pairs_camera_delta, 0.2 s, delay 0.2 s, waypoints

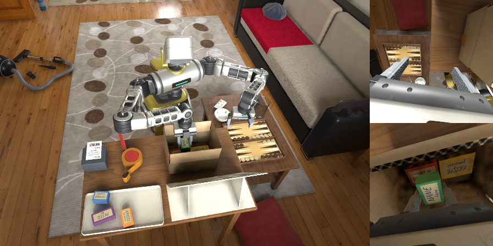R -1 108 1328, -1 79 61, 98 -11 15, 49. L 293 13 1369, -4 65 76, -100 -4 -2, 109. Base. Camera 1215, 4 -65 -76

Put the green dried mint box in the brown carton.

R: position x=-3 y=+40 z=+47 rotation rx=+0.1 ry=-0.3 rz=-0.1 grip=-2 | base forward=+0 left=+0 turn_left=+0.0
